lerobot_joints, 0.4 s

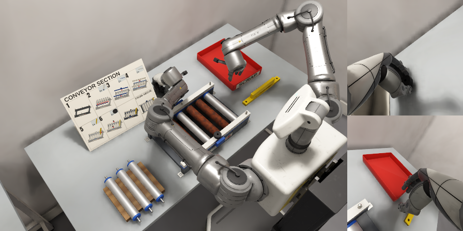R joints 109 61 -110 111 -101 87 -40, 565 -264 157, 8 3 -100, 36 -93 0, 39, tips 14 23 134, 25 78 135, 6 78 135, -12 79 132. L joints 85 23 -99 68 55 -53 85, 813 -3 20, 0 0 -100, -100 -3 0, 29, tips 15 -27 134, 25 -72 135, 6 -73 136, -11 -68 131. Torso joints 695. Base. Camera -102 595 1303, 47 -34 -82, -62 -79 -3
{"right_j1.pos": 109.4, "right_j2.pos": 61.1, "right_j3.pos": -110.2, "right_j4.pos": 111.1, "right_j5.pos": -101.4, "right_j6.pos": 87.2, "right_j7.pos": -40.3, "right_grip.pos": 37, "right_thumb_x.pos": 14.1, "right_thumb_y.pos": 23.1, "right_thumb_z.pos": 133.5, "right_index_x.pos": 25.1, "right_index_y.pos": 78.3, "right_index_z.pos": 135.2, "right_middle_x.pos": 6.2, "right_middle_y.pos": 77.5, "right_middle_z.pos": 134.8, "right_ring_x.pos": -11.7, "right_ring_y.pos": 78.8, "right_ring_z.pos": 131.7, "left_j1.pos": 85.0, "left_j2.pos": 22.5, "left_j3.pos": -98.6, "left_j4.pos": 68.1, "left_j5.pos": 55.4, "left_j6.pos": -53.4, "left_j7.pos": 85.0, "left_grip.pos": 28, "left_thumb_x.pos": 14.7, "left_thumb_y.pos": -27.4, "left_thumb_z.pos": 134.2, "left_index_x.pos": 24.6, "left_index_y.pos": -72.2, "left_index_z.pos": 135.0, "left_middle_x.pos": 6.3, "left_middle_y.pos": -72.8, "left_middle_z.pos": 135.7, "left_ring_x.pos": -11.2, "left_ring_y.pos": -67.7, "left_ring_z.pos": 131.1, "t1.pos": 695.1, "forward.pos": 0.0, "left.pos": 0.0, "turn_left.pos": 0.0}

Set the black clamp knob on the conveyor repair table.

{"right_j1.pos": 107.5, "right_j2.pos": 63.4, "right_j3.pos": -108.6, "right_j4.pos": 114.4, "right_j5.pos": -116.1, "right_j6.pos": 65.0, "right_j7.pos": -67.7, "right_grip.pos": 37, "right_thumb_x.pos": 13.7, "right_thumb_y.pos": 23.2, "right_thumb_z.pos": 133.5, "right_index_x.pos": 25.1, "right_index_y.pos": 78.4, "right_index_z.pos": 135.2, "right_middle_x.pos": 6.2, "right_middle_y.pos": 77.6, "right_middle_z.pos": 134.8, "right_ring_x.pos": -11.7, "right_ring_y.pos": 78.8, "right_ring_z.pos": 131.7, "left_j1.pos": 84.8, "left_j2.pos": 22.4, "left_j3.pos": -98.6, "left_j4.pos": 67.8, "left_j5.pos": 55.4, "left_j6.pos": -53.2, "left_j7.pos": 85.0, "left_grip.pos": 13, "left_thumb_x.pos": 12.7, "left_thumb_y.pos": -39.1, "left_thumb_z.pos": 131.3, "left_index_x.pos": 24.6, "left_index_y.pos": -67.1, "left_index_z.pos": 134.0, "left_middle_x.pos": 6.2, "left_middle_y.pos": -64.9, "left_middle_z.pos": 132.6, "left_ring_x.pos": -11.2, "left_ring_y.pos": -67.7, "left_ring_z.pos": 131.1, "t1.pos": 695.6, "forward.pos": 0.2, "left.pos": 0.0, "turn_left.pos": 0.0}
